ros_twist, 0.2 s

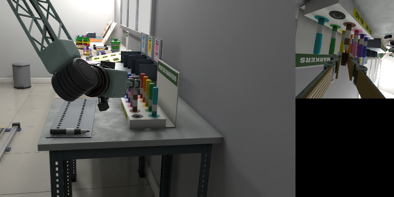R 968 -342 146, 55 81 -21, -82 57 0, 18. Base. Camera 823 -1379 388, 18 94 -27, 98 -18 4

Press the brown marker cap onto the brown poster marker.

twist: {linear: {x: 0.001, y: 0.000, z: -0.058}, angular: {x: 0.00, y: 0.00, z: 0.00}}
gripper: {position: 0.000}
cmd_vel: {linear: {x: 0.000, y: 0.000}, angular: {z: 0.00}}
